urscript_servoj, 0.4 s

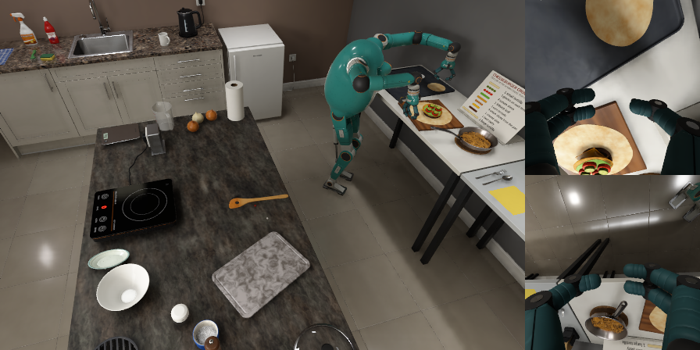R joints 76 97 -58 118 95 -85 -87, 409 -377 1051, 20 -6 -98, -61 77 -17, 26, tips 0 -22 129, 12 21 131, -12 21 131. L joints 75 68 -56 86 -91 95 44, 511 333 991, 1 0 -100, 98 17 1, 40, tips 0 29 130, 12 -28 131, -12 -28 131. Torso joints 485. Base. Camera 442 -2230 2151, -35 63 -69, 88 48 0
servoj([1.3313, 1.6889, -1.0079, 2.0608, 1.6567, -1.4765, -1.5195]) # right
rq_move(203) # right
set_thumb([0.000, -0.022, 0.129]) # right
set_index([0.012, 0.021, 0.131]) # right
set_middle([-0.012, 0.021, 0.131]) # right
servoj([1.3128, 1.1902, -0.9722, 1.5035, -1.5846, 1.6667, 0.7668]) # left
rq_move(174) # left
set_thumb([0.000, 0.029, 0.130]) # left
set_index([0.012, -0.028, 0.131]) # left
set_middle([-0.012, -0.028, 0.131]) # left
set_torso([0.485])
set_base([0.000, 0.000, 0.0000])

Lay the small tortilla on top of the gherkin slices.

servoj([1.3313, 1.6884, -1.0082, 2.0598, 1.6562, -1.4769, -1.5202]) # right
set_index([0.012, 0.020, 0.130]) # right
servoj([1.2839, 1.2821, -0.9535, 1.3394, -1.5652, 1.6661, 0.4109]) # left
set_base([0.000, 0.000, 0.0001])
